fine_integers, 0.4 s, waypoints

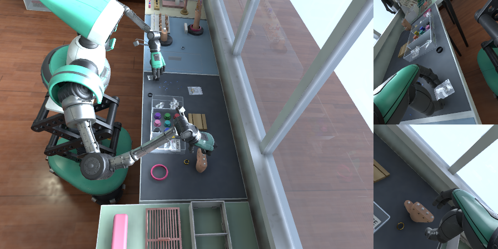R 580 -341 926, 0 1 -100, 97 26 0, 54, tips 15 12 124, 24 81 125, 7 81 125, -10 40 66, -21 39 60. L 355 243 777, 1 0 -100, -32 95 -1, 33, tips 15 -22 124, 24 -71 126, 7 -71 125, -10 -40 66, -21 -39 60. Base. Camera 398 -930 1827, 11 62 -78, 99 0 14
57985,-34091,92617,-19114,-24839,-36,5413,1508,1208,12413,2388,8127,12522,656,8114,12524,-972,3982,6650,-2090,3912,5973,35493,24262,77667,-5127,30880,-88,3348,1468,-2246,12409,2390,-7099,12553,656,-7087,12530,-953,-4049,6569,-2121,-3884,5979,0,0,0

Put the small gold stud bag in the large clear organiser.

58001,-34090,92610,-19112,-24838,-33,5361,1522,1218,12400,2378,8083,12497,654,8124,12546,-979,4024,6600,-2063,3915,5978,35620,24346,77541,-5122,30873,-93,2035,1466,-2869,12424,2402,-6156,12572,655,-6245,12536,-959,-3982,6532,-2101,-3885,5991,-5,6,-1
